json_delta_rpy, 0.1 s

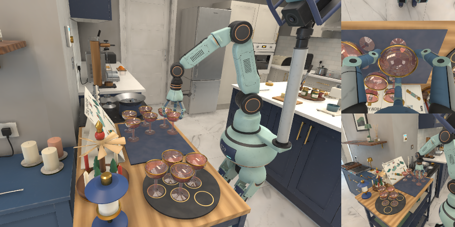R 369 -136 150, 1 -1 -100, 51 86 0, 78, tips 0 -47 146, 40 24 147, -41 24 147. Base. Camera 792 816 585, -36 -85 -38, -93 37 6

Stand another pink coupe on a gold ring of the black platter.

{"arm": {"position": {"x": -1.4, "y": 22.6, "z": 2.8}, "grip": 0.45}}
